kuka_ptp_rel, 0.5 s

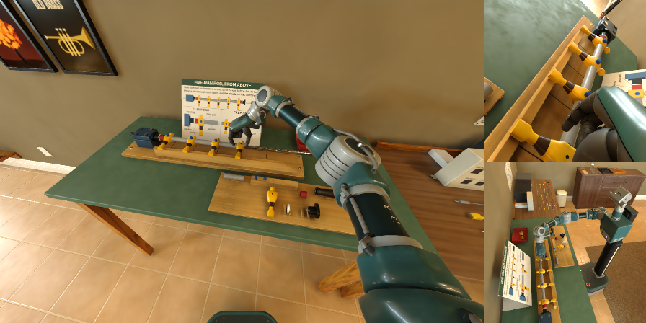R joints 84 15 -75 46 105 -73 -56, 688 9 100, 2 -1 -100, 14 99 -1, 25, tips 16 19 124, 15 73 126, 7 44 67, -10 42 57, -22 40 52. Torso joints 654. Base. Head 0 44. Camera 138 -2 529, 72 0 -70, 0 -100 0

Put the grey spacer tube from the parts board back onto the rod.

PTP_REL {A1 1.60, A2 9.03, A3 -6.02, A4 21.11, A5 -7.78, A6 11.85, A7 29.56}
GRIP(26.4)
SET_middle({middle_x 0.0, middle_y 0.1, middle_z 3.2})
SET_ring({ring_x 0.2, ring_y -1.6, ring_z 6.0})
SET_little({little_x 0.6, little_y -0.4, little_z 4.6})
